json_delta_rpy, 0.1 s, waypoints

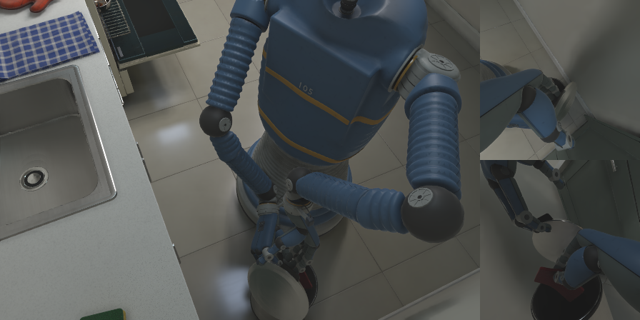R 479 276 416, 17 86 -48, 95 -1 32, 0, tips 27 59 198, 38 85 200, 8 82 199, -22 81 194. L 538 262 628, 76 -6 -64, 51 -55 66, 130, tips 26 3 198, 37 -153 200, 7 -153 200, -22 -154 194. Camera 899 373 1863, -39 -33 -86, -67 75 2

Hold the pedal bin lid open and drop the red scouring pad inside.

{"right": {"position": {"x": -0.4, "y": -2.9, "z": 2.4}, "thumb": {"thumb_x": 0.0, "thumb_y": -0.5, "thumb_z": -1.0}, "index": {"index_x": -1.0, "index_y": 4.0, "index_z": -1.0}, "middle": {"middle_x": -0.5, "middle_y": 8.5, "middle_z": 0.5}, "ring": {"ring_x": 0.0, "ring_y": 7.0, "ring_z": 0.0}}, "left": {"position": {"x": 0.2, "y": 0.0, "z": -0.2}, "rotation": {"roll": 0.7, "pitch": -0.2, "yaw": -0.2}, "grip": 0.84, "thumb": {"thumb_x": 0.2, "thumb_y": 0.7, "thumb_z": -0.1}, "index": {"index_x": 1.0, "index_y": 1.1, "index_z": 1.0}, "middle": {"middle_x": -0.1, "middle_y": 0.2, "middle_z": 0.0}, "ring": {"ring_x": -0.1, "ring_y": 0.5, "ring_z": 0.1}}}
